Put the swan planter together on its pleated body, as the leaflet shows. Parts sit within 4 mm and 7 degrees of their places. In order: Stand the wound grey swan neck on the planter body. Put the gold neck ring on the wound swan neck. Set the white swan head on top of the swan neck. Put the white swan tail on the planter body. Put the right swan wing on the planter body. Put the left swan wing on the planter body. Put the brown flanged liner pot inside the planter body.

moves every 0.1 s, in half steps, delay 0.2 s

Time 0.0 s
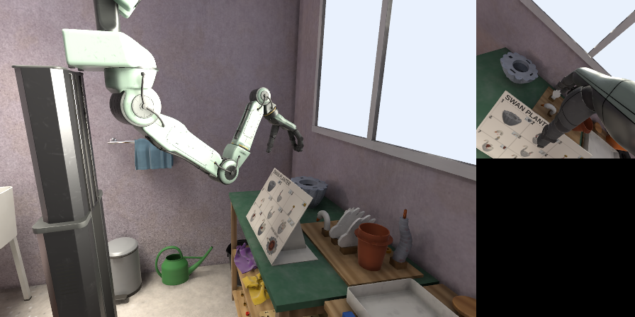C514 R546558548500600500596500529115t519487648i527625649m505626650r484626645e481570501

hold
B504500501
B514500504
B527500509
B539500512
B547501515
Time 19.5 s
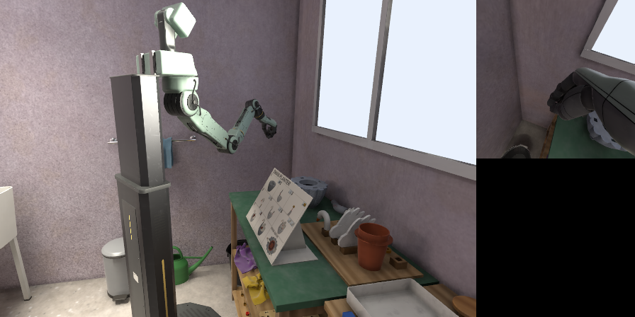C514 R553566691499593536599497510000t520554647i531562649m506559648r487552568e486564603

R499500501 B504500458
B504500463
B504501468
R499500501 B504501473
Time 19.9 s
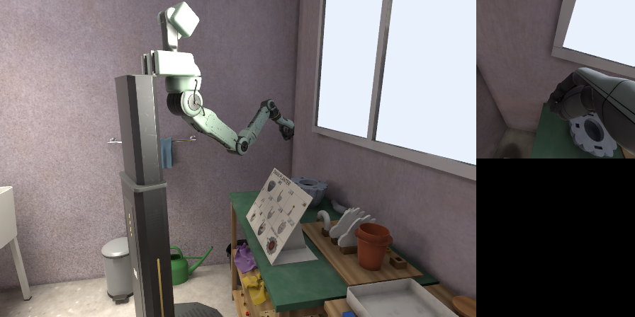C514 R576566673504593536600497497000t520554647i531562649m506559648r487552568e498564595

B503501477
B502501482
R497498500 B501501487
R496498502 B501501493
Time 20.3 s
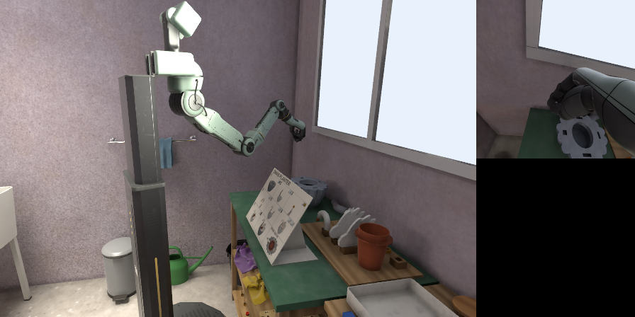C514 R589566661507593535599497488000t520554647i531562649m506559648r487552568e504564591

hold
hold
hold
hold
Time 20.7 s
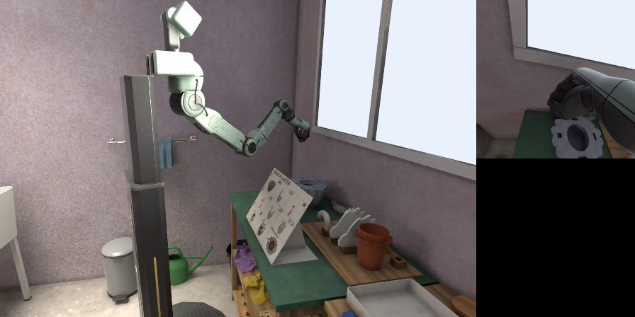C514 R592566658508593535599497486000t520554647i531562649m506559648r487552568e505564590

hold
Rt503522490i497490496m500494497 B500500500
Rt515523491i501509502m501497499r500499501
Rt536535481i506548503m501533510r500494524
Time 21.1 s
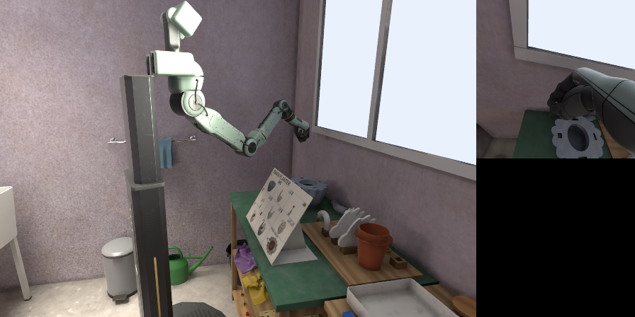C514 R592566658508593535599497487000t520554647i531562649m506559648r487552568e505564590

Rt547543469i505583485m502579503r497519564
Rt539543460i503582469m499606482r492582569
Rt511539457i498554470m498582468r491621524
Rt501525472i496522483m498544470r495593487
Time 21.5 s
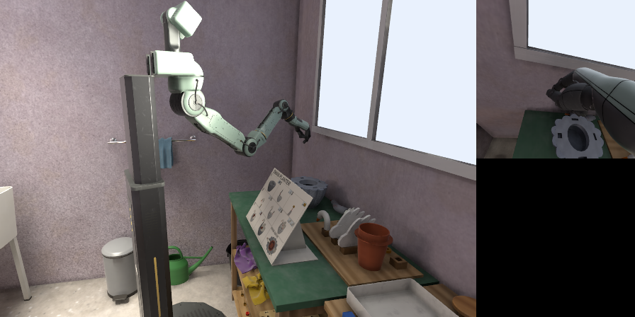C514 R592566659508593535599497487013t564592624i538630646m508618658r485555619e505564590

Rt497514482r499539479
Rt501500499i499496504m499491507r500504496
Rt498489513i502487511m500430527r502462519
Rt489480522i503479516m500379497r506402507
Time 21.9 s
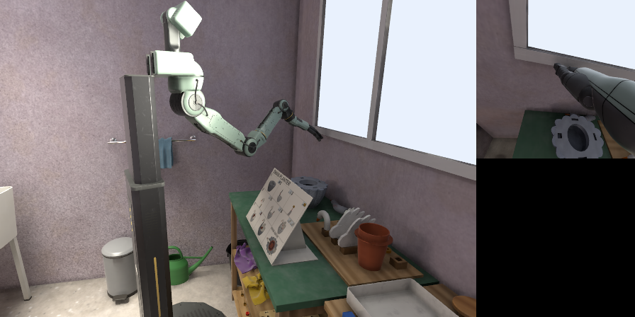C514 R592566658508593535599497486031t571624589i534666622m506681625r478665625e505564590

Rt477475520i503476515m501391444r508388456
Rt476482511m507445429r506429428
Rt484492502i500490505m502491460r503479449
Rt492496501i499493504m499499491
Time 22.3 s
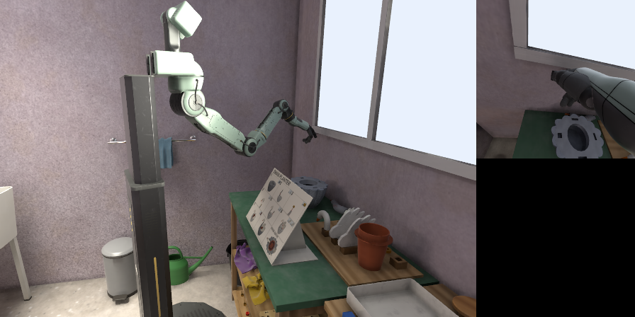C514 R592566658508593535599497487000t558605610i537645639m506558621r484564627e505564590

Rt498497502m499500495r500501494
R502504494t500497502
R508520476501504496500t500498500i500499500
R515538454500508493500
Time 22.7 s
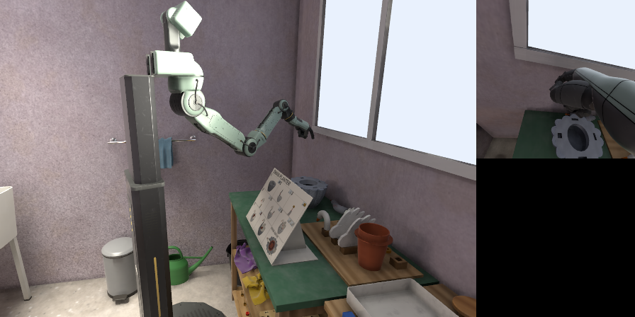C514 R592566658508593535599497487000t541595614i537632645m507548579r487545573e505564590

R520552435499508492500
R524560423497508490500
R526564417496506492500
R525562418495502494500
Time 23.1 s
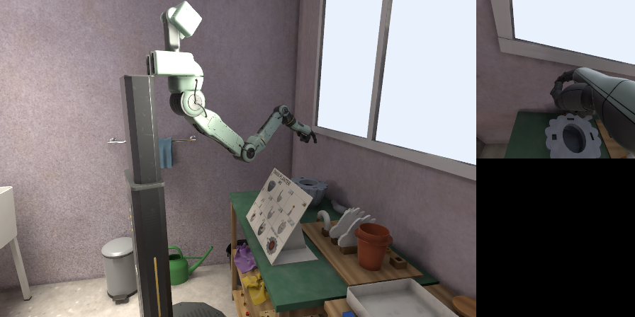C514 R595573649513593535598492482000t541593613i537631645m507548577r487545571e503571584

R527562420492498497500
R527562420490496500500
R528562418489494504500
R528562418488490506500
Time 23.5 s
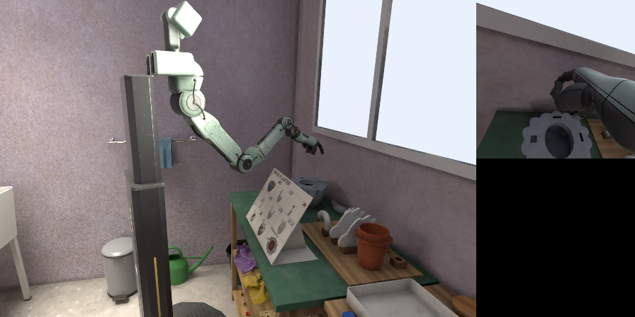C514 R602589629518594530597487482000t541593613i537631645m507548577r487545571e499583569

R529562419485486506500
R530564422484484508500
R533564424481482511500
R533566427480478513500
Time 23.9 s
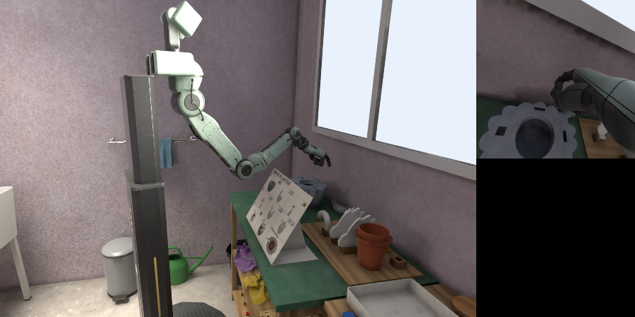C514 R608603610511597521599490492000t541593613i537632645m507548577r487545571e501585560

R534564433477476513500
R532564439476476512500
R530560448476476512500
R529558456476476512500
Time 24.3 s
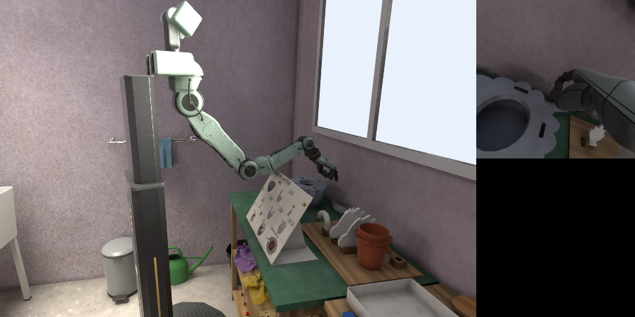C514 R615618594499600506600500510000t541593613i537632645m507548577r487545571e508581555

R530554465475476509500
R528552471477478507500
R519542482484482505500
R513528490488486503500
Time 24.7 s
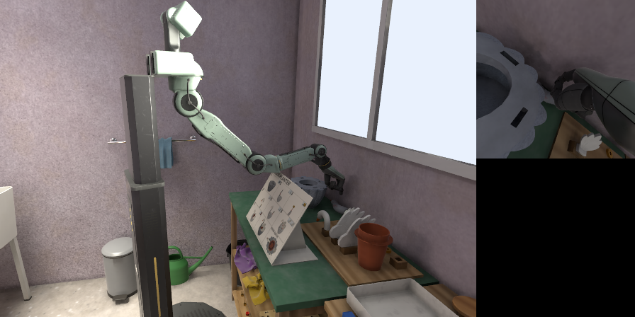C514 R621631584491599487595513527000t541593613i537632645m507548577r487545571e518572554

R508514496
hold
hold
R502500501498500499500
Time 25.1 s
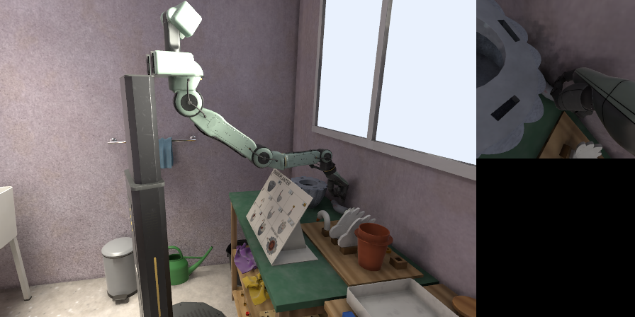C514 R623636581489597478592518534000t541593613i537632645m507548577r487545571e521568555

R507510500
R512518501
R514522501
R513522503
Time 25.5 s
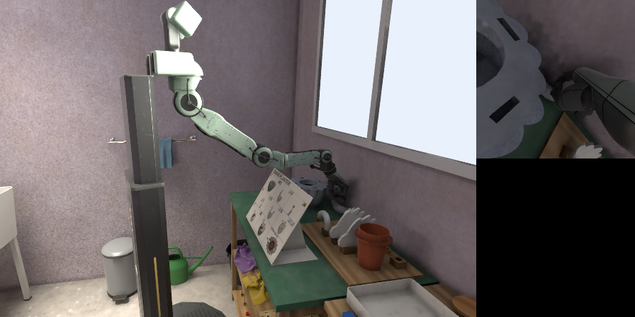C514 R624638582490597477593518534000t541593613i537632645m507548577r487545571e523565556

R509520502500498497500
R503518500
R500516500
R500516500
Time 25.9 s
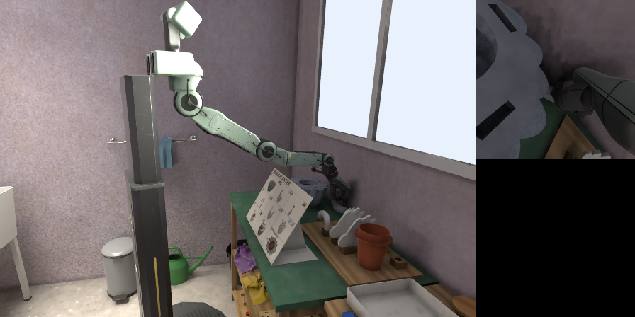C514 R627642582490597477592518534000t541593613i537632645m507548577r487545571e526561557

hold
hold
R494498495500500503500
R483496492500500507500
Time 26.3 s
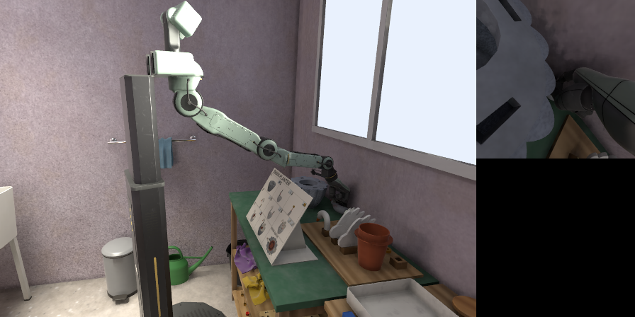C514 R627645582491597477592517534000t541593613i537632645m507548577r487545571e527559557

R479496491498500509500
R479498491498502509500
R479496491498500509500
R477496490498500509500i500498501
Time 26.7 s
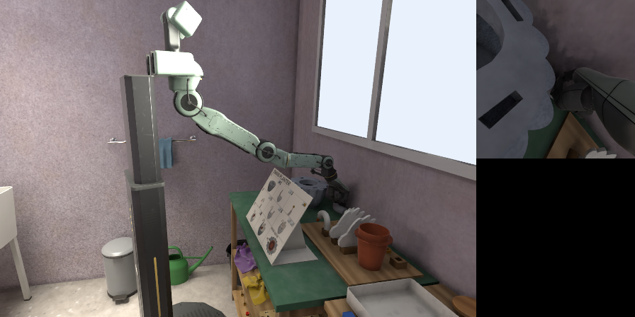C514 R624644581487596477592521534000t541593613i537633644m507548577r487545571e525562556

R477496490498500509500
R477496490498500509500
R479496491498500509500i500497501
R480496493498500509500
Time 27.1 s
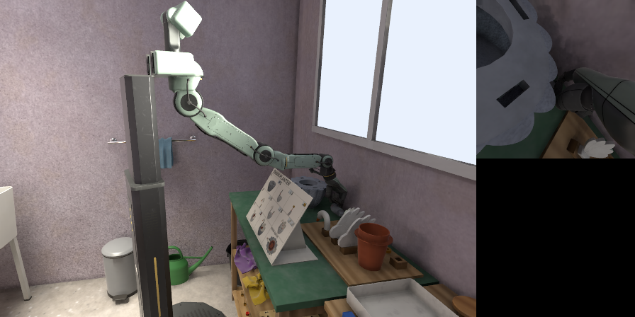C514 R619643578481595476590527534000t541593613i537633645m507548577r487545571e522567554

R488498496
R497498498i500497501
R500484500
R503468502
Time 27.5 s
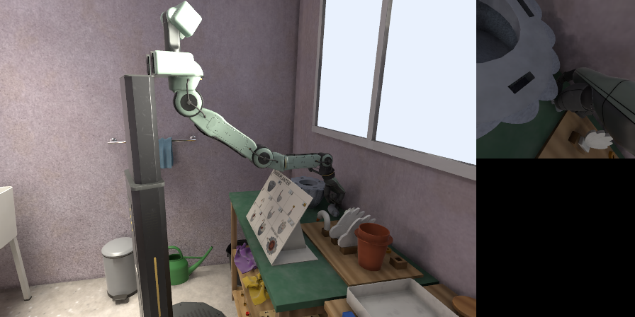C514 R615642577477594475589531533000t541593613i537632645m507548577r487545571e521568554

R508462506504502495500i500499501
R511464511507506490500i500501500
R517470518513510487500i500502499
R522472524515510484500
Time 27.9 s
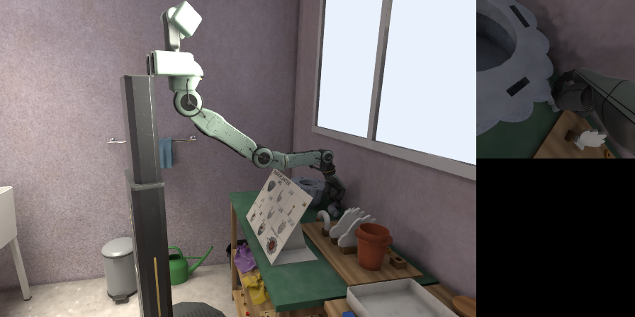C514 R616637578478595476590529533000t541593613i537630646m507548577r487545571e521569554

R518480519513510487500
R510486513510508490500
R507492508
hold
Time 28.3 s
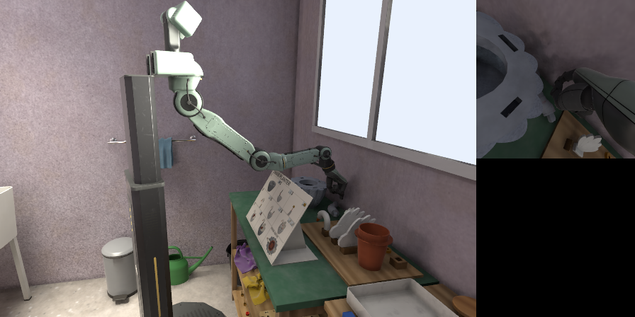C514 R621631583487598488595516528000t541593613i537632645m507548577r487545571e518572553

hold
hold
hold
hold
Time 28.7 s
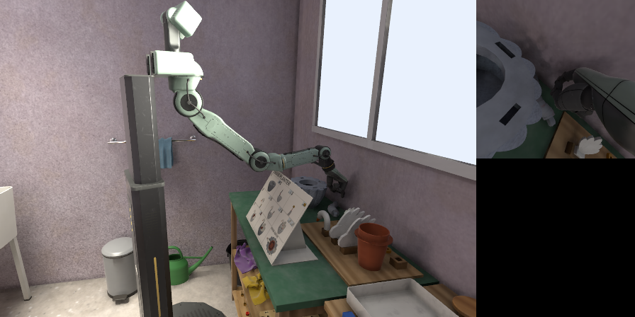C514 R621630583489599489595514527000t541593613i537632645m507548577r487545571e518572553

Rt500492509i499499501m500499505
Rt497470527i497497503m500502530r500501501
Rt489428538i495498503m500531562r500501504
Rt483419526i495497502m501569562r500501505
Rt484429506i497495502m501564537r500501505
Rt489461496m501538509r500502505
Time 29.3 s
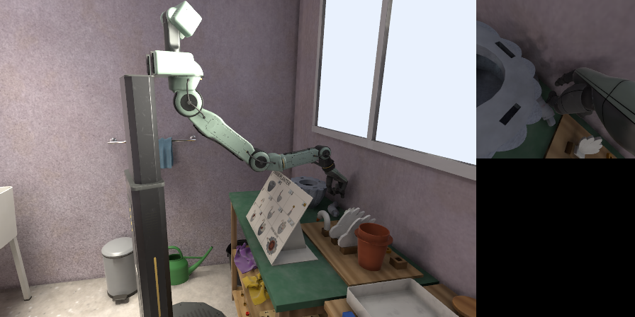C514 R621630583489599489595514527033t535544649i533630647m506562629r487546574e518572553

Rt494481496m501518500
Rt497492498m501512500
hold
R502500501501502498500t500503501i500497501m500495500
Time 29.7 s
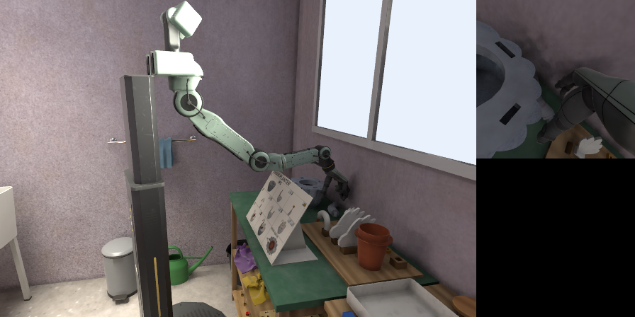C514 R621630583489599489595514527112t521490649i531626649m508618650r487548579e518572553

R504506501501508498500t500507501i500494501m500489500
R508512503503516500500t500510501i500491501m500489500
R508512506504518501500t500510500i500491500m500490500
R508512506504516501500t499510500i500491500m500490500
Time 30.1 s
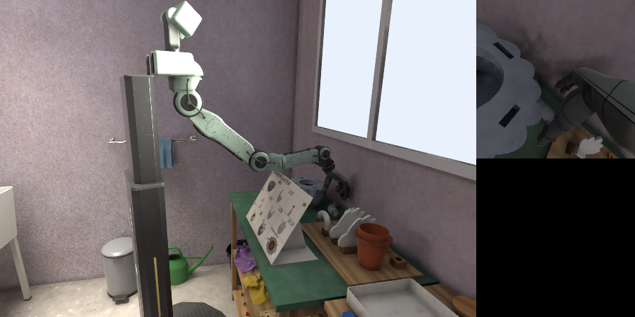C514 R622631584488599491596513523106t520493649i531620650m508616650r487548580e518572554

R508512506503518500500t500510500i500490500m500490500
R508512506503518500500t500511500i500490500m500490500
R508512506503516500500t500511500i500490500m500489500
R508512506503516500500t500510500i500490500m500495500
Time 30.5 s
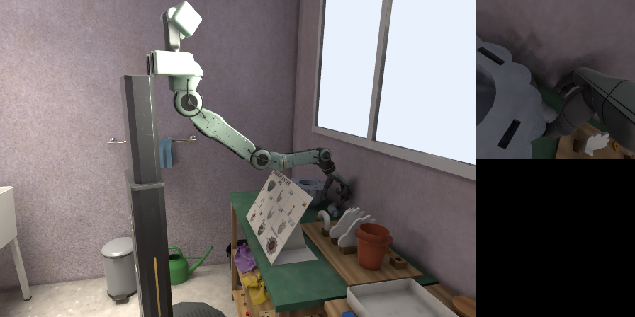C514 R624634585487599495599514510080t520506649i531607650m508604650r487548580e520569556

R506512505504518501500t500498500i500501500m500499500
R505510504502516501500t500507499i500497499m500495499r500501498
R503504502500508500500t500500499m500498500r500501500
R502502501t500504500i500495500
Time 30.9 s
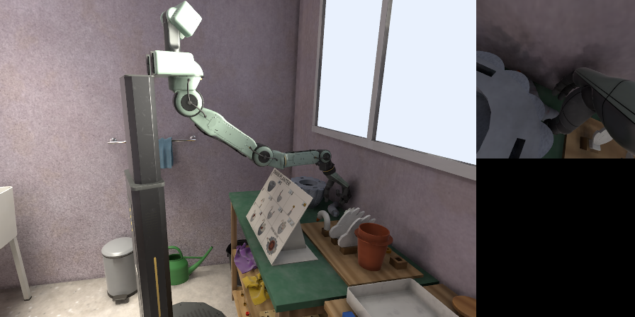C514 R625637586486599499599514499063t520515649i531599650m508597650r487548580e522567557

Rt500505500i500497500m500498500
Rt500500501i500500501m500501500r500499500
R500504500t500501500i500497500m500499500
R496522499t500503500m500497500r500500499
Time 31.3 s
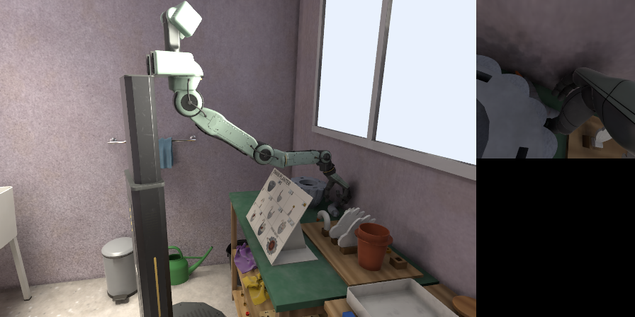C514 R626637587486599500599514495055t520520649i531595650m508593650r487549580e523565558

R493538500t500500499i500499500m500499500r500500501
R492546501502502501500t499500500i500499500r500500501
R494542501t500499500m500501500
R494534501
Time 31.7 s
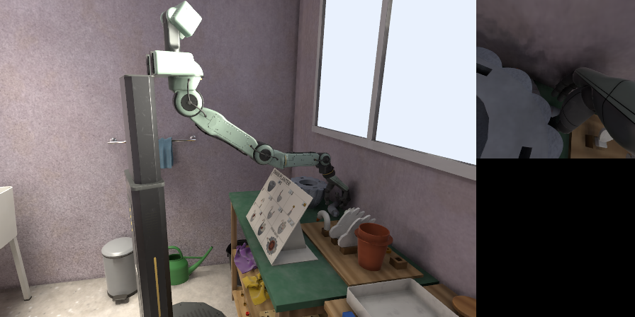C514 R625643587485599500599515495053t520520648i531593650m508592650r487548580e523564558

R496526499
R497514500
hold
hold
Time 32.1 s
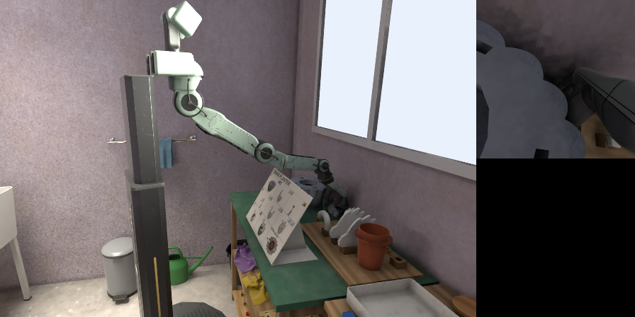C514 R624650587485599501599515495053t519520649i531592650m508592650r487548580e524563558

Rt500502500i500497500m500498500
Rt500505500i500495500m500495500
Ri500495500m500495500
Rt500504500i500495500m500495500
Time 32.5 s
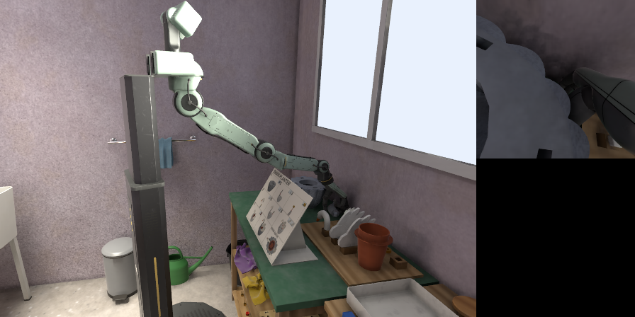C514 R624650587485599501599515495049t520522649i531590650m508590650r487548580e524563558

Rt500504500i500495500m500495500
Ri500495500m500495500
Rt500504500i500495500m500500499
Rt500502500i500499500m500499500r500500499
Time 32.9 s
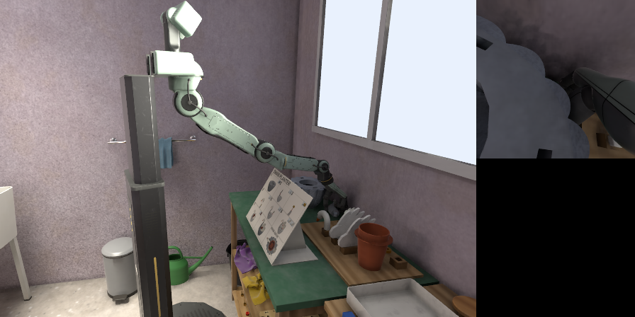C514 R624650587485599501599515495038t520526649i531583650m508584650r487548580e524563558

Rt501514497i499494498m500493498r500500497
Rt502524493i499488496m499487496r500500496
Rt502525493i499487497r500500496
Rt502525493i499487497m499487496r500500496
Rr500500497
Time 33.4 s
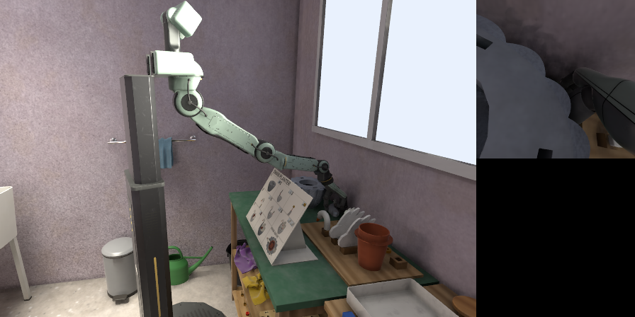C514 R624650587485599501599515495035t520529648i531582650m508584649r487548577e524563558

Rr500500497
Rt502525493i498487497m500487496r500501497
hold
Rt502526493i498486497m499486496r500501497
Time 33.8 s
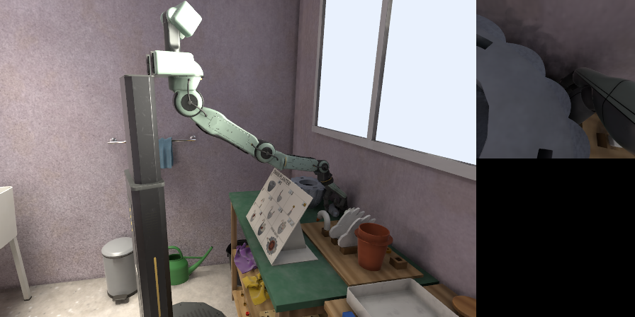C514 R624650587485599501599515495035t520529648i531582650m508583650r487549572e524563558

R500498500
Rt503528492i499486496m499486495r500501498
R501498498r500501498
Rt503529492i499485496m500485495r499502499
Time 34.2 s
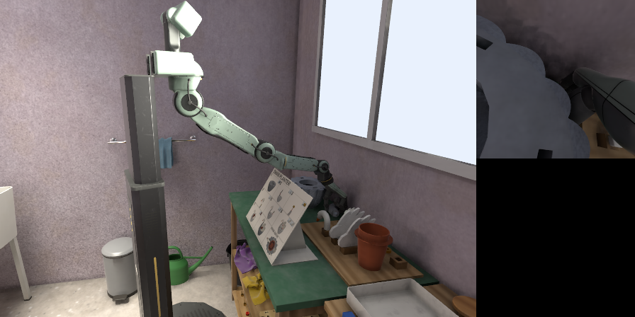C514 R624650587485599501599515495035t519529648i530582650m508583650r487550569e524563558

Rt503530491
hold
R500486500
R498472499
R497462498
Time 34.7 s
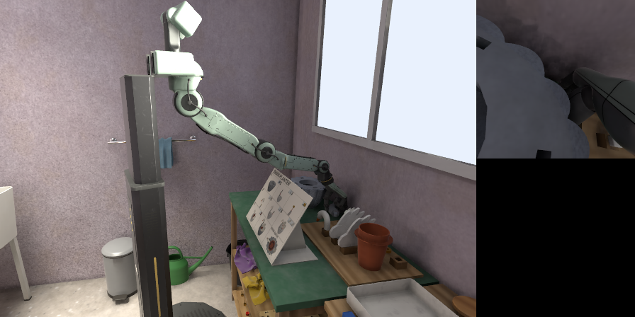C514 R624650587485599501599515495034t520529648i531582650m509583650r486552568e524563558

R497454498
R497444498
R498434499
R498428499
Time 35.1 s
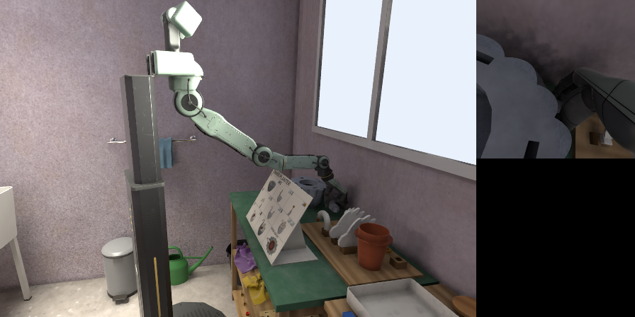C514 R623643586485599501599515495034t520529648i531582650m509583650r486552568e521568557

R498426499
R498426499
R498426499
R501436498
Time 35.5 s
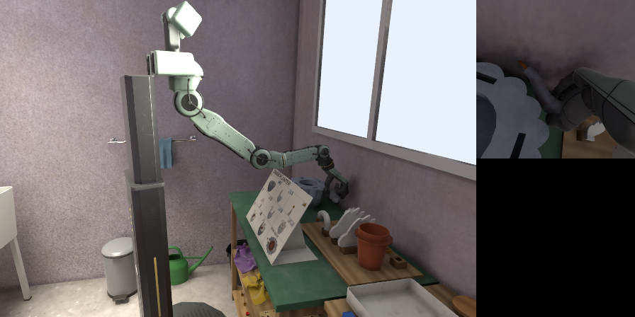C514 R623626586486599501599514495034t520529648i531582650m509583650r486552568e519570556

R501448498
R498464499
R500480500
hold
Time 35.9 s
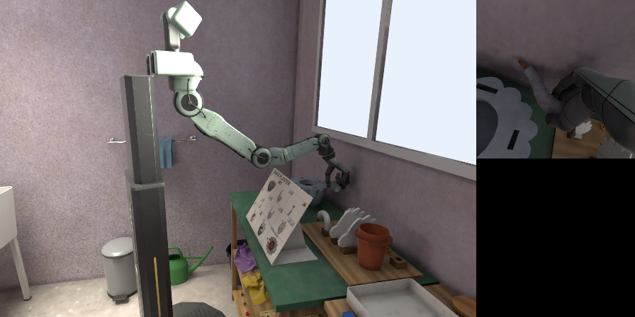C514 R623614586486599501599514495034t520529648i531582650m509583650r486552568e520568557

R500496500
hold
hold
hold
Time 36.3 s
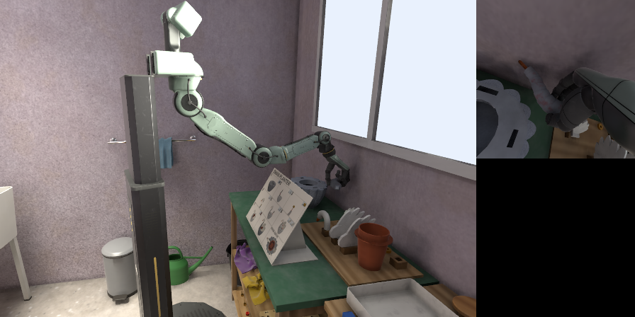C514 R623613586485599500599515495034t520529648i531582650m509583650r486552568e521568557

hold
R489488501505504496500
R480476503513510493500
R469464504519516489500
R462456506523520487500
R460454512525520487500
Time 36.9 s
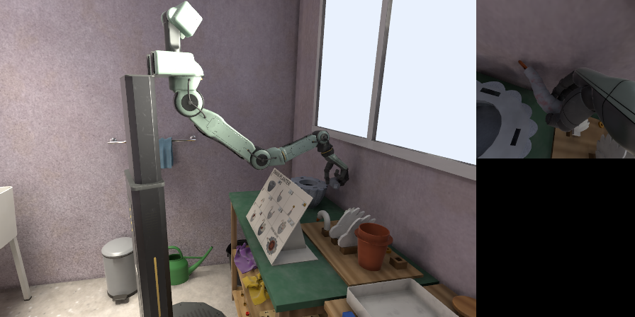C514 R621611586488599505599513492034t520529648i531582650m509583650r486552568e518572556

R461454515524520485500
R464454518524520485500
R464454520525520484500
R465452523523520483500
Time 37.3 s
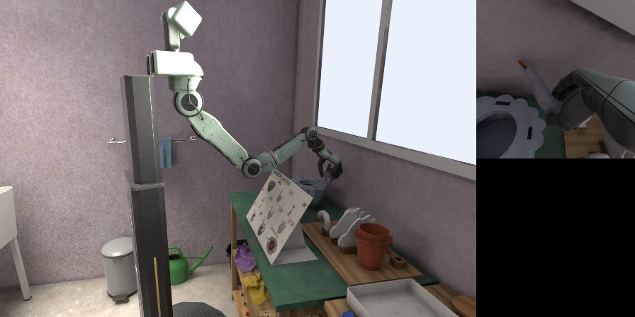C514 R612600590503597526597503476034t520529648i531582650m509583650r486552568e506584553

R466454524522520481500
R469454527523520480500
R470456530523520480500
R471458531521520479500
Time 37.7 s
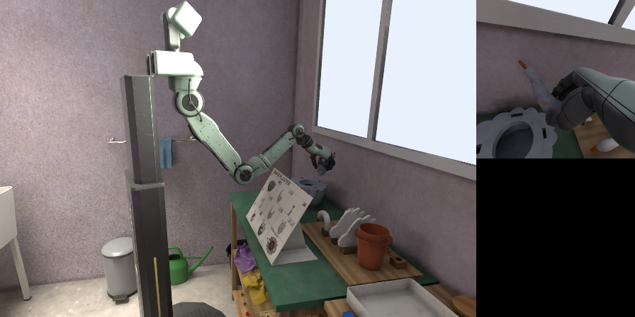C514 R605589595522589540592495461034t520529648i531582650m509583650r486552568e496591554

R473458532520520477500
R475458536520518477500
R475460539518518476500
R477460540518520476500
